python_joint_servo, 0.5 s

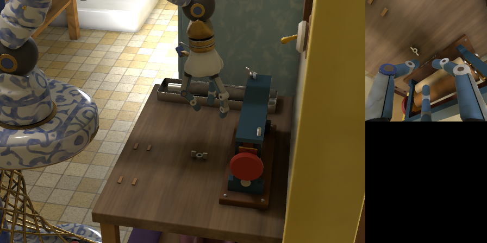R joints -9 22 -2 104 -1 48 -12, 523 52 140, 10 -2 -100, 93 35 9, 52, tips 0 -23 146, 19 11 146, -49 28 147. Torso joints 473. Base. Camera 726 -1081 840, -19 82 -55, 97 22 0
arm.servo_j([-0.157, 0.384, -0.036, 1.819, -0.020, 0.845, -0.217])
arm.gripper.move(0.052)
arm.move_thumb(0.000, -0.023, 0.146)
arm.move_index(0.019, 0.011, 0.146)
arm.move_middle(-0.049, 0.028, 0.147)
torso.move(0.473)
base.move(0.000, 0.000, 0.000)

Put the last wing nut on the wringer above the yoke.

arm.servo_j([-0.148, 0.434, -0.083, 1.889, 0.026, 0.745, -0.069])
arm.gripper.move(0.037)
arm.move_thumb(0.000, -0.023, 0.147)
arm.move_index(0.020, 0.011, 0.147)
arm.move_middle(-0.030, 0.017, 0.147)
